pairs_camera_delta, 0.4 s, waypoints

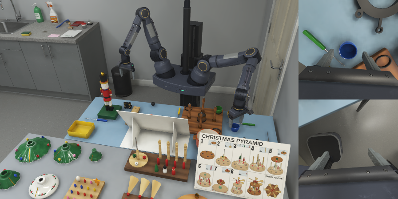R -175 -190 2044, 6 82 57, -86 -24 44, 110. L 561 154 1622, 6 81 58, -87 32 -37, 80. Base. Camera 1902, -6 -82 -58

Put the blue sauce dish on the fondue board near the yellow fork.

R: rotation rx=+0.0 ry=+0.0 rz=+0.1 | L: position x=+1 y=+25 z=+18 rotation rx=+0.1 ry=+0.1 rz=+0.1 grip=-40 | base forward=+0 left=+0 turn_left=+0.0
